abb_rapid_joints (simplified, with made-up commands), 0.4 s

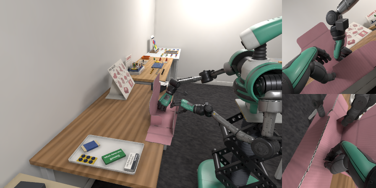R joints 57 32 -62 89 52 -66 -30, 551 -85 795, 22 -32 -92, 31 92 -24, 0, tips 15 34 124, 21 45 122, 5 45 122, -12 46 120, -27 48 109. L joints -1 20 -39 121 -50 -32 59, 466 5 865, 71 -21 -67, -64 18 -75, 42, tips 15 -18 125, 21 -75 125, 4 -76 125, -13 -76 121, -28 -78 109. Torso joints 241. Base. Camera 447 1092 1437, 21 -89 -40, -97 -24 1
T_ROB_R: MoveAbsJ [57.4,31.6,-62.2,89.4,52.1,-65.6,-29.8], v10, fine, tool0;
T_ROB_R: g_MoveTo 0.0;
T_ROB_R: Set_thumb [15.0,33.5,124.0];
T_ROB_R: Set_index [20.5,45.2,121.5];
T_ROB_R: Set_middle [5.0,45.5,122.2];
T_ROB_R: Set_ring [-11.6,45.7,119.6];
T_ROB_R: Set_little [-27.4,48.2,108.9];
T_ROB_L: MoveAbsJ [-1.4,19.7,-38.5,121.2,-50.4,-32.0,59.1], v10, fine, tool0;
T_ROB_L: g_MoveTo 42.5;
T_ROB_L: Set_thumb [15.2,-17.9,124.5];
T_ROB_L: Set_index [21.2,-75.1,125.4];
T_ROB_L: Set_middle [4.4,-75.7,125.5];
T_ROB_L: Set_ring [-12.6,-76.1,121.4];
T_ROB_L: Set_little [-27.8,-77.8,109.3];
Set_torso [241.0];
Set_base [0.0,0.0,0.0];

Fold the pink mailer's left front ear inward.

T_ROB_R: MoveAbsJ [56.5,31.3,-62.8,87.1,52.5,-64.4,-31.3], v30, fine, tool0;
T_ROB_R: Set_thumb [19.0,66.8,108.8];
T_ROB_R: Set_index [19.3,38.0,118.2];
T_ROB_R: Set_middle [4.4,42.1,120.8];
T_ROB_R: Set_ring [-11.6,45.6,119.5];
T_ROB_R: Set_little [-26.7,47.5,109.3];
T_ROB_L: MoveAbsJ [-12.8,31.0,-30.1,128.8,-53.2,-24.6,68.0], v200, fine, tool0;
T_ROB_L: g_MoveTo 47.9;
T_ROB_L: Set_thumb [15.5,-14.5,125.1];
T_ROB_L: Set_index [21.3,-78.4,125.4];
T_ROB_L: Set_middle [4.4,-77.7,125.5];
T_ROB_L: Set_ring [-12.6,-78.1,121.4];
T_ROB_L: Set_little [-27.7,-80.9,109.3];
Set_torso [239.8];
